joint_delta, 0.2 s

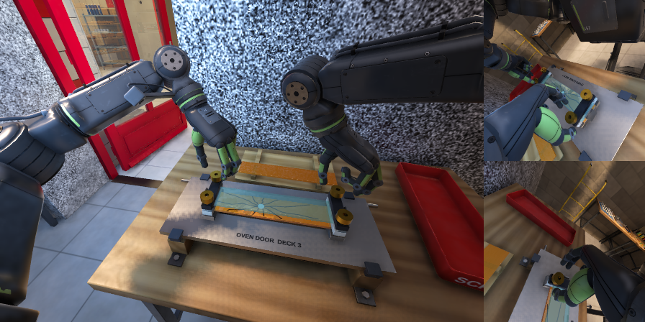R joints 134 10 -124 88 122 -108 157, 441 -130 149, 0 0 -100, -18 -98 0, 50, tips 15 15 124, 24 79 125, 6 79 125, -10 40 66, -21 39 59. L joints 100 41 -78 85 130 -93 -62, 440 141 152, -1 0 -100, 41 91 0, 49, tips 15 -15 124, 24 -79 125, 6 -79 125, -10 -40 66, -22 -39 60. Torso joints 296. Base. Camera 109 17 430, 79 15 -60, 18 -98 0

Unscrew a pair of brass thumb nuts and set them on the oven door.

R499500500502500501501501t500499500i500500500m500500500r500500499l500500500 L495488503491498486474501t500501500i500500500m500500500r499500500l500500500
